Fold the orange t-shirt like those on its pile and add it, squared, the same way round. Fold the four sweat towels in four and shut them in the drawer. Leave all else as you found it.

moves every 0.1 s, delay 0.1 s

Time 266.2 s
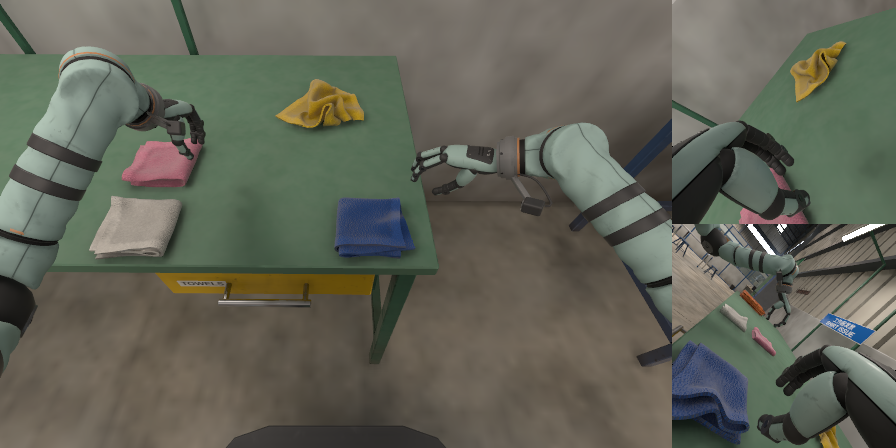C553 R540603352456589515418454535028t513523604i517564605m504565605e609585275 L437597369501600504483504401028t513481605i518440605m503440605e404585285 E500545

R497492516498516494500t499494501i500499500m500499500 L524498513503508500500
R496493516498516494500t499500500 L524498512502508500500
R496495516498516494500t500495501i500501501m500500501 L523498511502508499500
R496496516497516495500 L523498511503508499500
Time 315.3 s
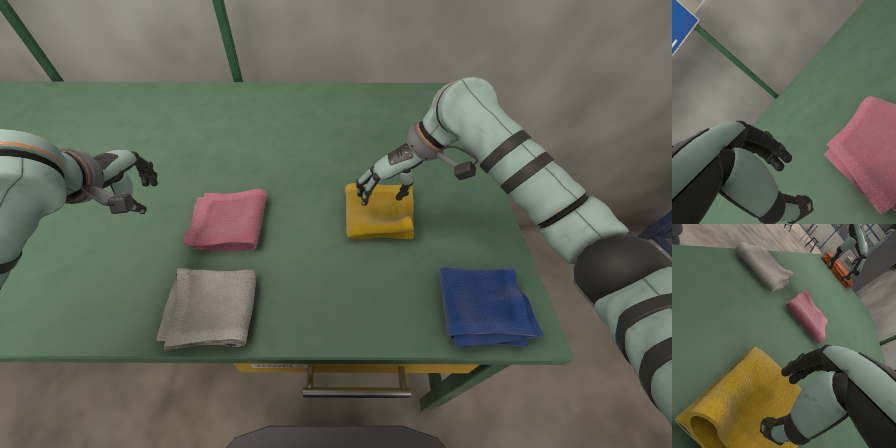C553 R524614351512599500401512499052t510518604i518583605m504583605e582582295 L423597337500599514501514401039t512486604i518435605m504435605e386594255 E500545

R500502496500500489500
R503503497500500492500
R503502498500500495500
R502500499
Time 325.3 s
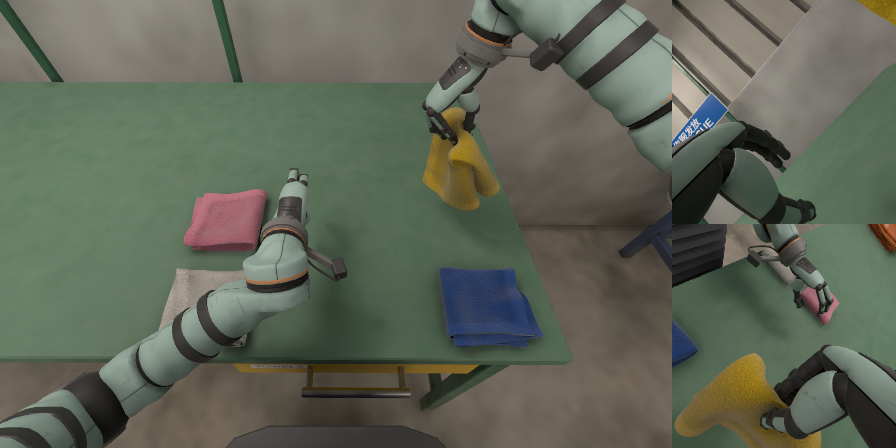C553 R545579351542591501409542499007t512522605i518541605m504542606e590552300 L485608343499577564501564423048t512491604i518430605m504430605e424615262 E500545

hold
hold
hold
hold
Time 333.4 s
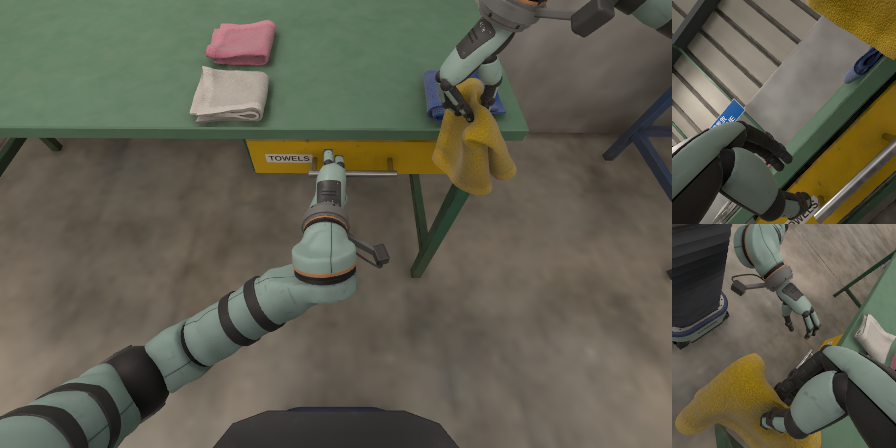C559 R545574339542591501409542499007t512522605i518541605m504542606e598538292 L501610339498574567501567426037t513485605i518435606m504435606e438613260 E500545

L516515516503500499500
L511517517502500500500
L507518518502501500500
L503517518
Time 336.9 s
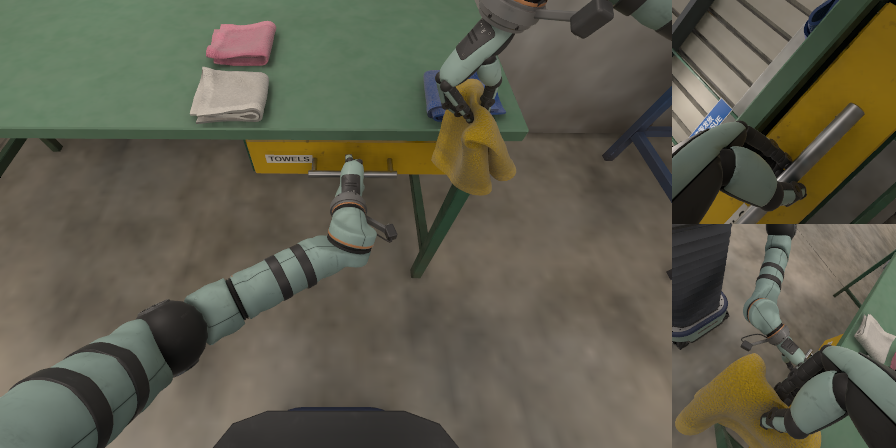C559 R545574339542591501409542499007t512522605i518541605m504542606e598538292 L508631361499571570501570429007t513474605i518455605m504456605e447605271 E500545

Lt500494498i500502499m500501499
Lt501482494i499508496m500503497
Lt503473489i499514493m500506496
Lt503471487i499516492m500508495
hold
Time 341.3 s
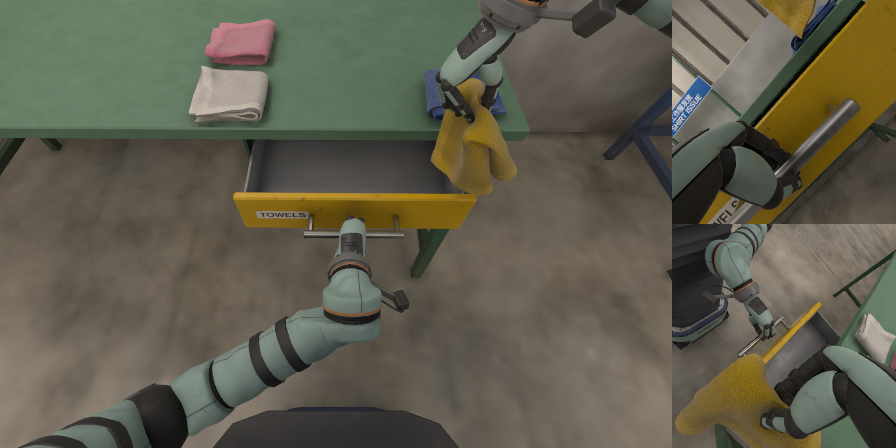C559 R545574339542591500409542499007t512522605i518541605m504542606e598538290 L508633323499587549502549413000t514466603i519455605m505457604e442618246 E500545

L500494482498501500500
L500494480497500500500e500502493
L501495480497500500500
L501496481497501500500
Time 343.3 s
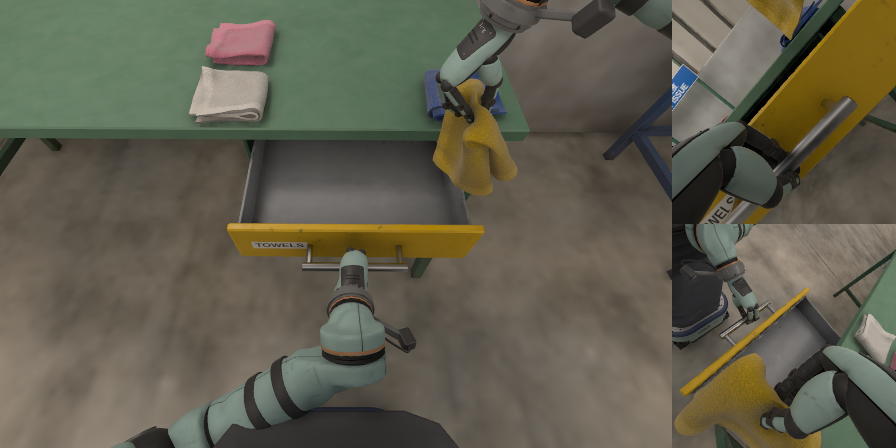C559 R545574339542591500409542499007t512522605i518541605m504542606e598538291 L508633306499593538501538407000t514463601i519454605m505457604e444622234 E500545

L501495490
Le499500502
hold
hold
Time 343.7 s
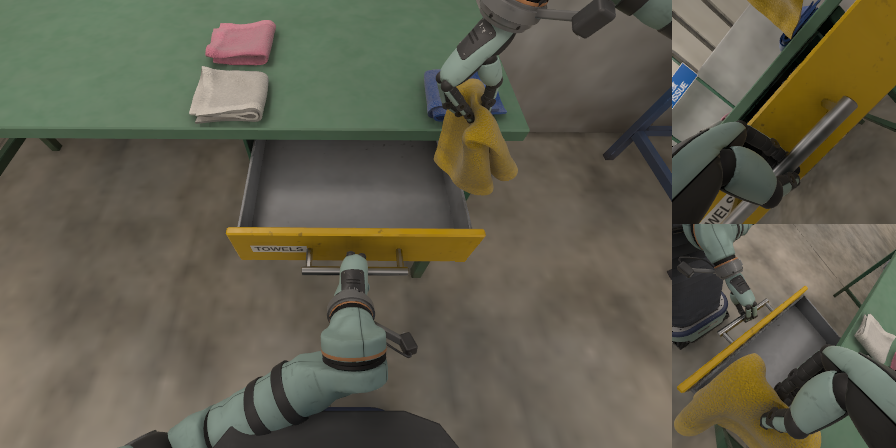C559 R545574339542591500409542499007t512522605i518541605m504542606e598538291 L508633305499593537502537407000t514463601i519454605m505457604e444622234 E500545

hold
hold
hold
hold
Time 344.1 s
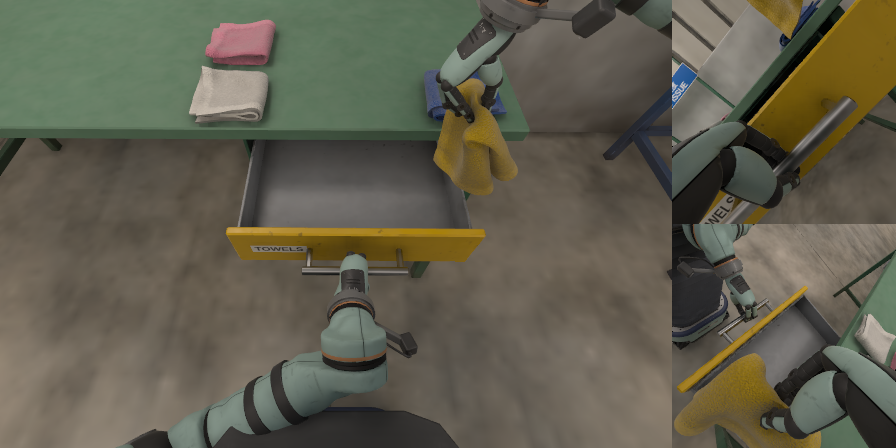C559 R545574339542591500409542499007t512522605i518541605m504542606e598538291 L508633305499593537502537407000t514463601i519454605m505457604e444622234 E500545

hold
hold
hold
hold
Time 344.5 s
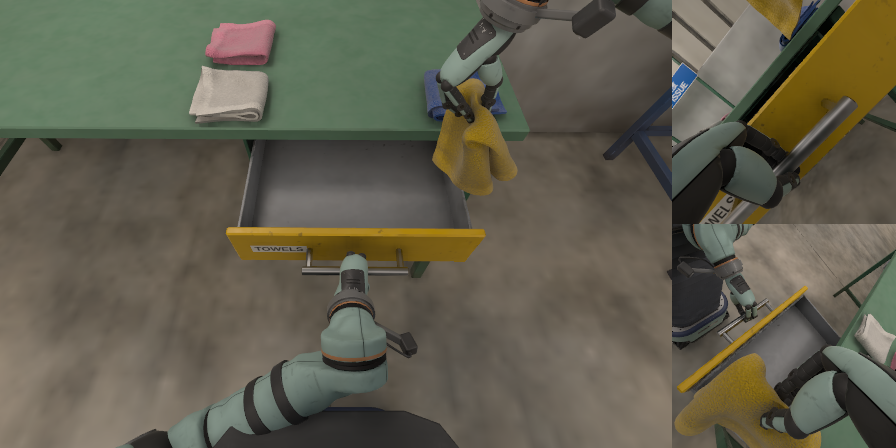C559 R545574339542591500409542499007t512522605i518541605m504542606e598538291 L508633305499593537502537407000t514463601i519454605m505457604e444622234 E500545

hold
hold
hold
hold
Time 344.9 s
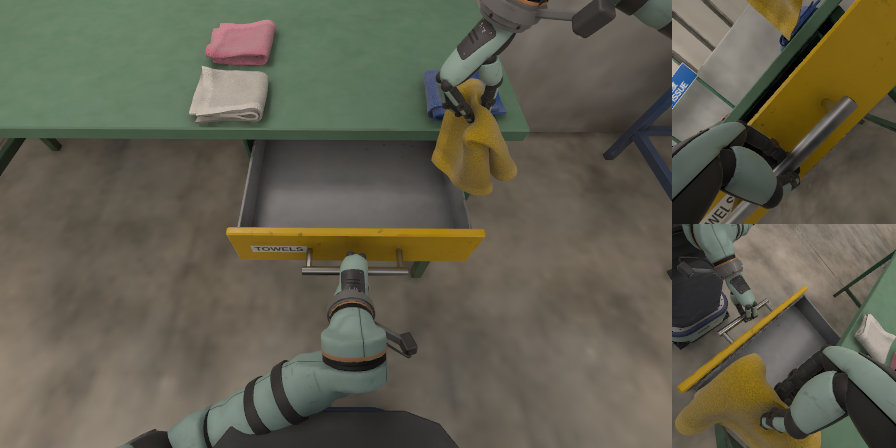C559 R545574339542591500409542499007t512522605i518541605m504542606e598538291 L508633305499593537502537407000t514463601i519454605m505457604e444622234 E500545

hold
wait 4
L500495497t502484492i497515493m499506497
L500495499t501493497i499507498m499502499
Lt500500499i499499500m500499500
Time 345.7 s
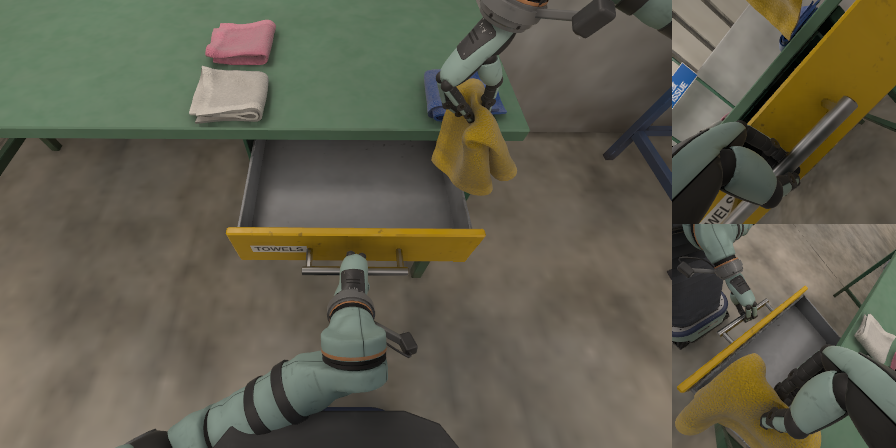C559 R545574339542591500409542499007t512522605i518541605m504542606e598538291 L507634306499593537502537407000t515464602i521455604m505458604e444622234 E500545

Lt499500500i497498501m501498501
L501496498t500501500i499498500m501497500
Lt500501500i500498500m501497500
Lt500503499i500496499m501495499
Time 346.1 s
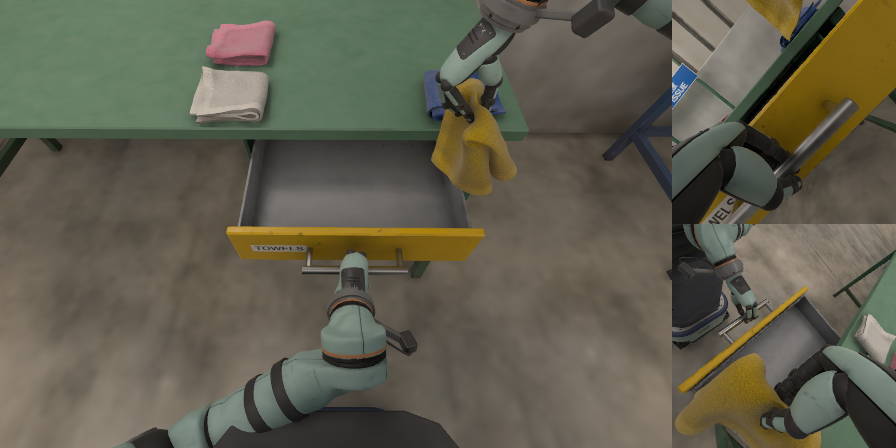C559 R545574339542591501409542499007t512522605i518541605m504542606e598538292 L508633306499593537502537407001t514467603i520452605m505455605e444622235 E500545

Lt499512501i500489499m500487500
Lt499522501i499482499m499480499
Lt499521502i498484500m498480500
Lt500513501i498490501m498488501
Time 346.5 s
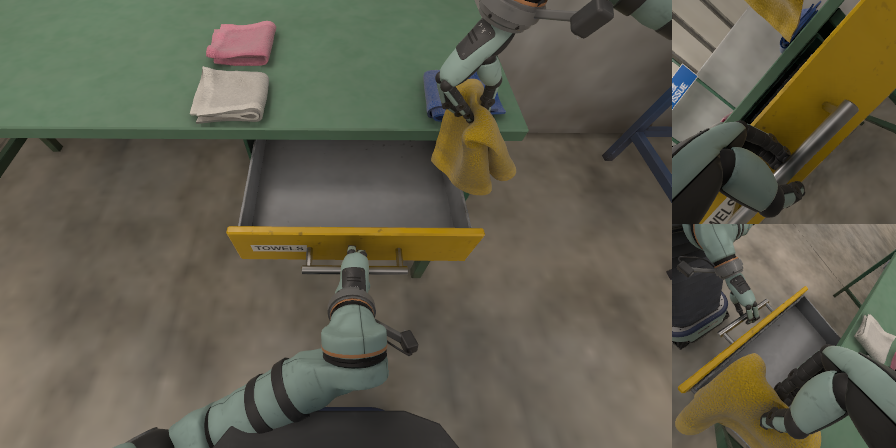C559 R545574340542591501409542499007t512522605i518541605m504542606e598538292 L508633306499593537501537407029t513481603i519439605m506440604e444622235 E500545

Lm498496501
Lm499500501
hold
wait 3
R500498499 L499493496i500499500m500499500
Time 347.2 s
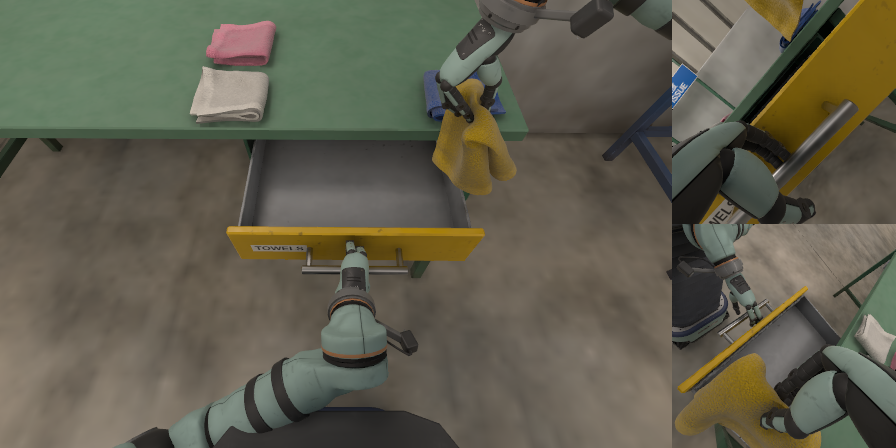C559 R545574340542591501409542499007t512522605i518541605m504542606e598538292 L508633306499593537501537407045t513489604i518432606m503432605e444622235 E500545

R502498500500500499500 L500487493
R503498500 L500483491
R505498500i497480489 L500480491
R508499501 L499477492499501500500
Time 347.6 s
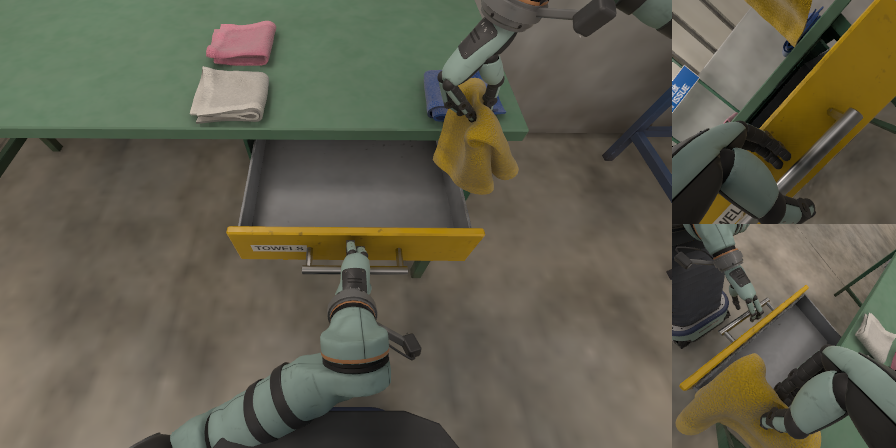C559 R546574340542591500409542499007t512522605i518541605m504542606e599538292 L508627303499593537501537407045t513489604i518432606m503431605e447622232 E500545

R511500501 L497474494498503500500e506500501
R516500502 L491473496496507500500e502500504
R521500503 L484473498493510501500e500500503
R525501503 L477472498492512501500e502499503
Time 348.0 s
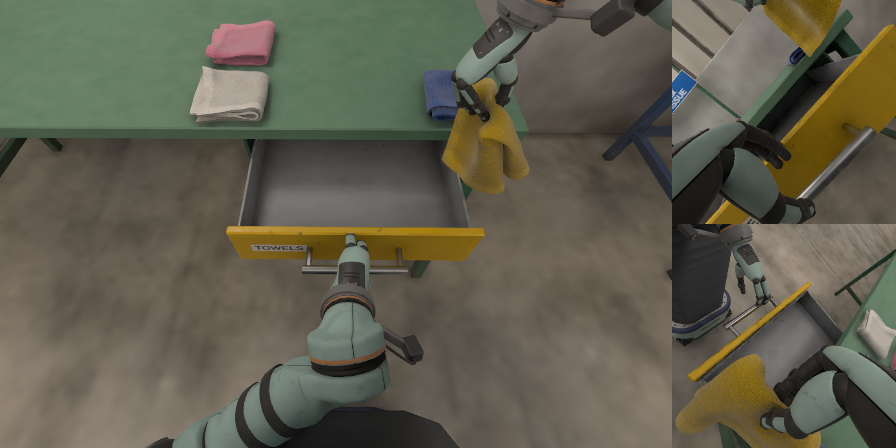C559 R553575341542591500409542499007t512522605i518541605m504542606e602539289 L505617301502595532494532405046t513489604i518431606m503431605e448622233 E500545

R526502502500500499500 L473473498491514501500e500499507
R521503502 L473475499492515502500e497498516
R516503502 L474476501493515503500e496496523
R512504501 L475478504494516504500e498494526
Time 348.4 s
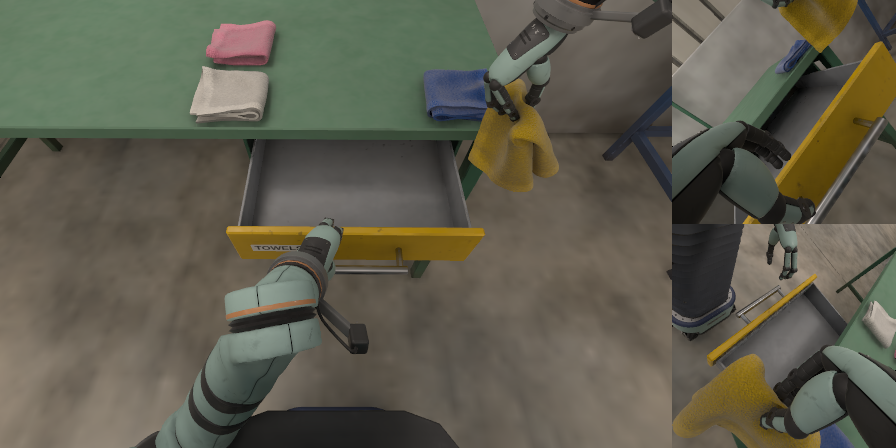C559 R563577343542591500409542499007t512522605i518541605m504542606e606540287 L494606300505598519472520406046t513489604i518431606m503431605e447621239 E500545

R511504501 L476478507495516504500e502492528
R510505501 L476479510494516504500e505490531
R509505500 L476480512494516504500e500488536
R507505500 L477481514495517503500e476484543
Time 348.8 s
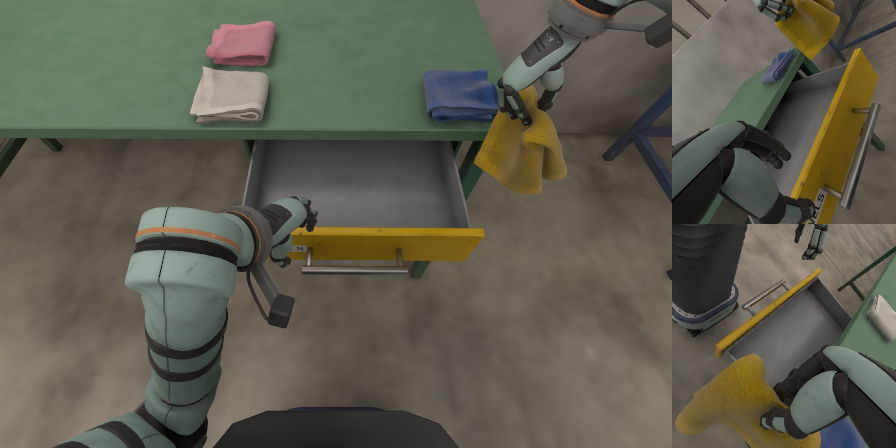C559 R568580344543590500410543499007t512522605i518541605m504542606e608542285 L483597304503600509449509415046t513489604i518431606m503431605e448617252 E500545

R506505501 L477482516496517504500e448477548
R505505501 L477483516495516504500e440470544
R504506500 L478485516494516503500e451469533
R503506499 L480487517495517503500e465471524
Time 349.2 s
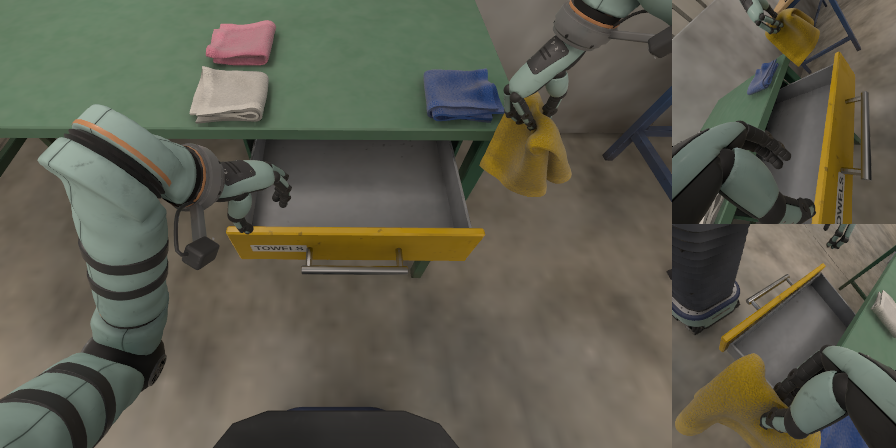C559 R572583344543590500410543499007t512522605i518541605m504542606e609543284 L473590311498600501429500430046t513489604i518431606m503431605e424604270 E500545

R503506499 L483489518496517504500e475474520
R503507499 L484490519497516505500e482475518
R502507500 L484491520497516505500e485476516
R501507500500500499500 L485492521498517505500e487475515
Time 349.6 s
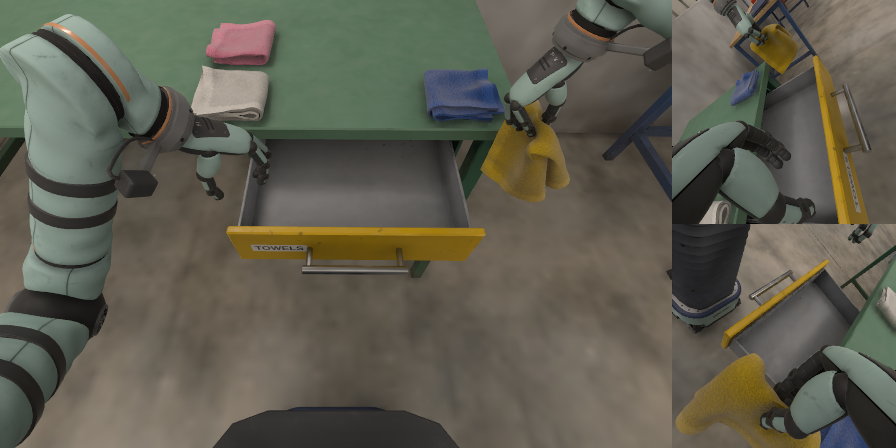C559 R573587345543590500410543499007t512522605i518541605m504542606e609545284 L465585320491600496414490450046t513489604i518431606m503431605e414592278 E500545

R500507499 L485493522499516505500e488474515
R500507499 L486493522499515505500e492474514
R501507500 L487494522499515505500e497476514
R501506500 L489495521499513504500e500478513
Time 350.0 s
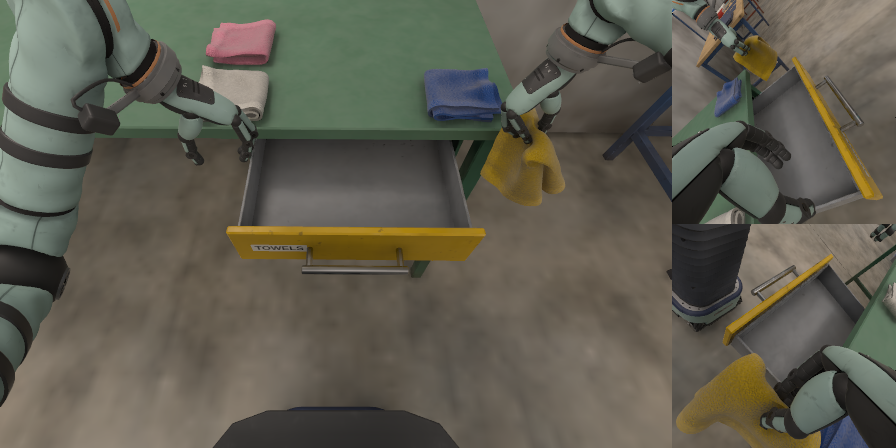C559 R574590345543590500410543499007t512522605i518541605m504542606e609548284 L459583330482598496405482474046t513489604i518431606m503431605e410580285 E500545

R500505499500500499500 L491496519499512504500e501479512
R500504499 L492497517500510504500e503481510
R500504499 L493498515500509503500e504483509
R500503499 L495498513500508502500e505486508
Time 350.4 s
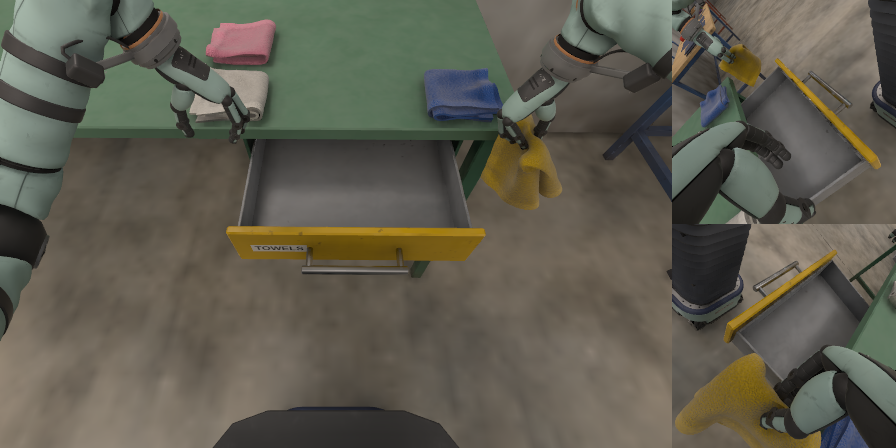C559 R574594345544590500410544499007t512522605i518541605m504542606e609549284 L454582339476597498403476491046t513489604i518431606m503431605e409571289 E500545

R499502499 L496498510500506502500e506490507
R499500499 L498498505e505494505
L499498501
R500498499
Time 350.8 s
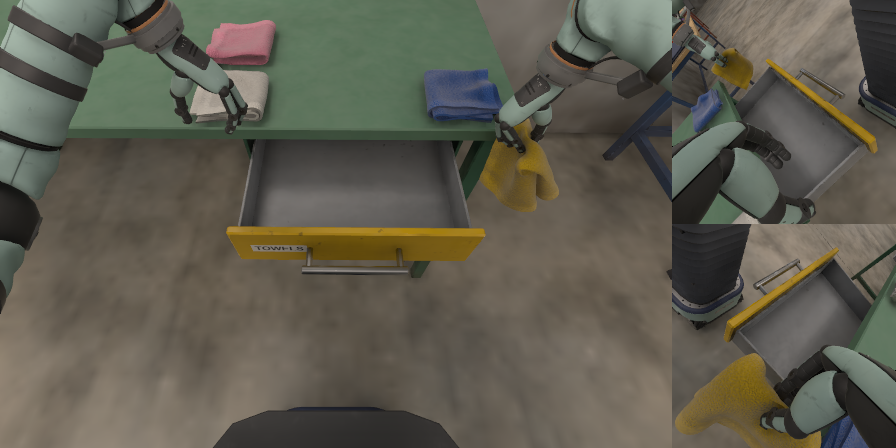C559 R574595345544590500410544499007t512522605i518541605m504542606e609550284 L453582343474597499403474499046t513489604i518431606m503431605e410568291 E500545

hold
hold
hold
R499502499500500499500 L500498499500501500500
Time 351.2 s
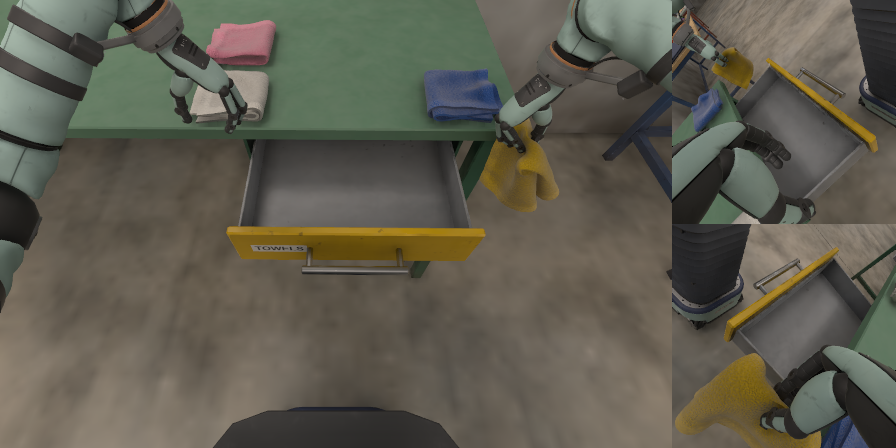C559 R574595346544590500410544499007t512522605i518541605m504542606e609550284 L453582343474597499403474498046t513489604i518431606m503431605e410568291 E500545

R499506499
R498510498500500498500
R497513498
R496516499500500498500
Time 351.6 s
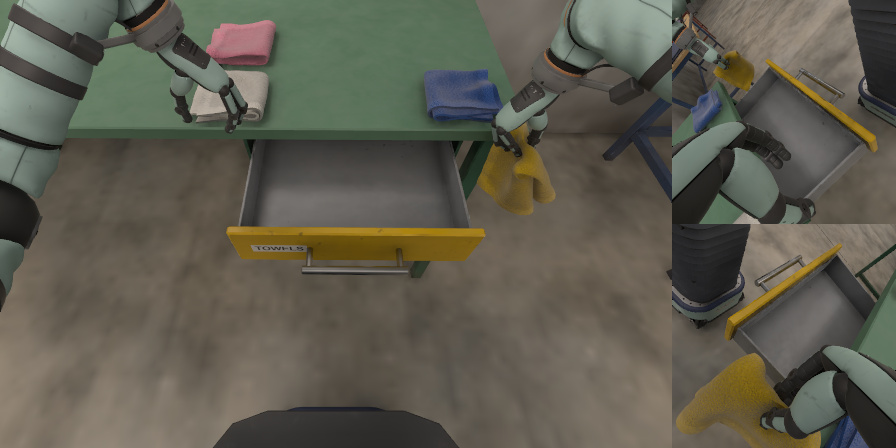C559 R573599345546589500411546499007t512522605i518541605m504542606e608552284 L453582343474597499403474499046t513489604i518431606m503431605e410568291 E500545

R495517499501500497500
R492517499501500496500
R489516499500500496500
R485513498500500497500
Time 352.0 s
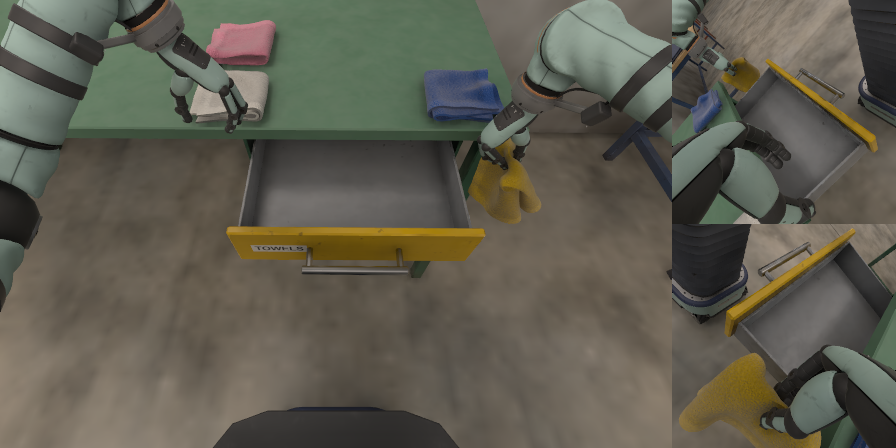C559 R571607346550587500413550499007t512522605i518540605m504542606e605556286 L453582343474597500403474499046t513489604i518431606m503431605e410568291 E500545

R482509498500500497500
R480505499500500497500
R480504499
R480505499501500498500
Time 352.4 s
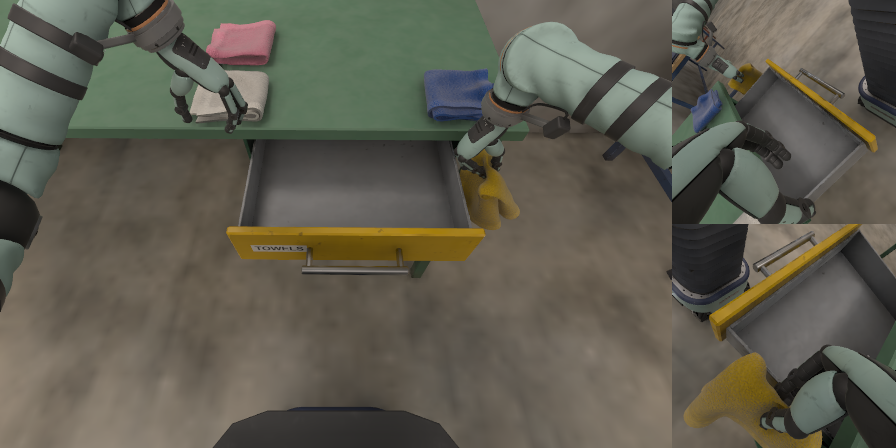C559 R563612345553585500415553499006t512522605i518540605m504542606e600558289 L453582343474597500403474499046t513489604i518431606m503431605e410568291 E500545

R480505499501499497500
R480505499
R481506498500500498500
R483506498
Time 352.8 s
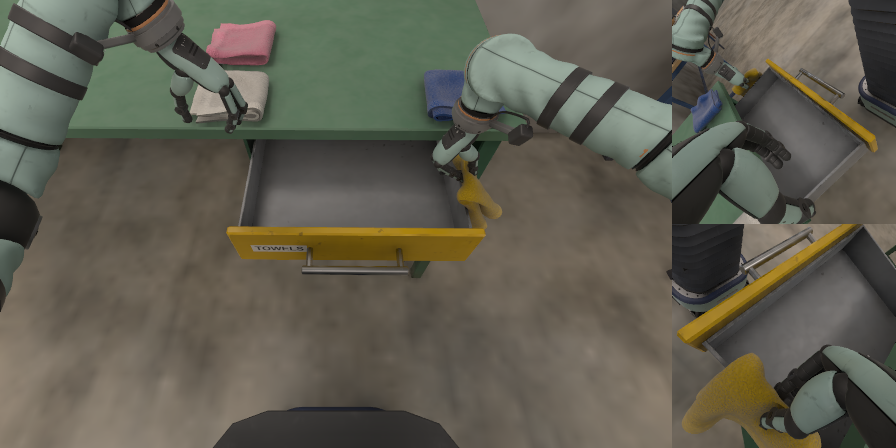C559 R554615345556583501417556499006t512522605i518540605m504541605e594560292 L453582343474597499403474499046t513489604i518431606m503431605e410568291 E500545

R486505499500500499500
R489503499500500499500
R491502499
R495500499
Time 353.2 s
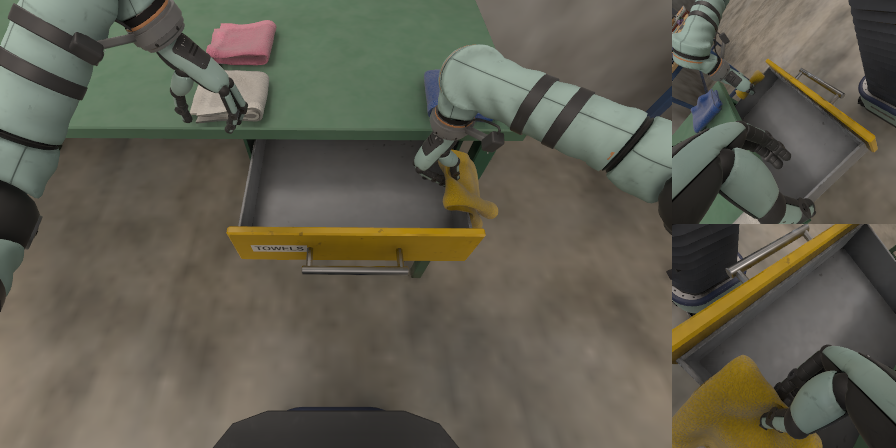C559 R548618345557582500418557499006t512522605i518540605m504541605e590562294 L453582343474597500403474499046t513489604i518431606m503431605e411568291 E500545

hold
hold
R500499499500500499500
hold
